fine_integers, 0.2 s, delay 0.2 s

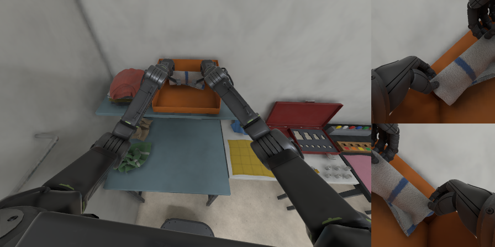R 757 0 1246, 60 12 -79, 78 15 61, 1, tips 14 39 101, 18 52 105, 3 52 104, -10 47 102, -24 50 91. L 746 153 1246, 61 -2 -79, -79 3 -61, 6, tips 12 -32 103, 17 -50 105, 3 -51 105, -11 -46 102, -23 -48 92. Base. Head 7 50. Camera 132 10 1604, 63 8 -77, 12 -99 0
75665,33,124581,16748,20430,6971,59,1443,3885,10138,1772,5175,10507,340,5233,10447,-1050,4734,10216,-2363,4966,9134,74584,15326,124570,-18131,18834,-6347,618,1229,-3216,10306,1717,-5047,10460,329,-5142,10492,-1077,-4617,10203,-2348,-4794,9185,0,0,0,1220,8801

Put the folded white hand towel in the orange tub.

74618,-39,123889,16865,20620,6637,0,1478,4577,9799,1715,4255,10187,372,4967,10322,-1051,4728,10217,-2350,5050,9136,73513,15238,123846,-18298,19027,-6053,0,1423,-4472,9799,1668,-4304,10188,317,-4733,10285,-1076,-4664,10223,-2338,-4838,9186,-6,5,2,1227,8789
